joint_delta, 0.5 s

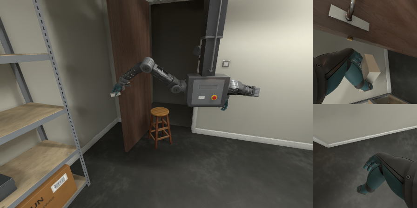R joints 47 69 -66 90 -101 73 -96, 473 -400 663, -27 59 -76, 33 -69 -65, 62, tips 15 8 124, 21 85 126, 4 85 125, -12 86 122. L joints 21 135 -71 90 107 -15 -8, 210 885 944, -24 49 -84, -90 -43 0, 65, tips 13 -5 124, 21 -85 125, 4 -86 125, -12 -82 122. Torso joints 201. Base. Camera -1171 380 1397, 92 4 -38, 4 -100 -1

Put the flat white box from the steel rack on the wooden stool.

R499499499502499500503501t500500500i500501500m500500500r500500500 L506498500495502496493485t500485499i500509500m500505499r500500500 B478414466
